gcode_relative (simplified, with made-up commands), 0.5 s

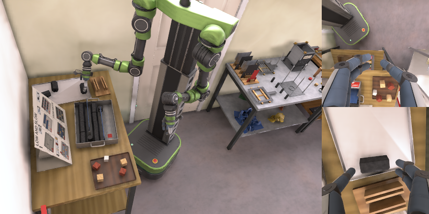R 316 -523 71, 9 -22 -97, -62 -77 12, 92, tips 0 -56 146, 12 54 147, -12 54 147. L 339 222 201, 0 0 -100, 64 77 0, 21, tips 0 20 146, 12 -18 146, -12 -19 147. Base. Camera 1219 543 1484, -60 -27 -76, -56 81 16

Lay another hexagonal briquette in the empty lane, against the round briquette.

T1 G91 G1 X0.4 Y-0.9 Z-24.9 A0.0 B0.0 C0.0 S92.6
T2 G91 G1 X0.0 Y0.0 Z0.0 A0.0 B0.0 C0.0 S20.5
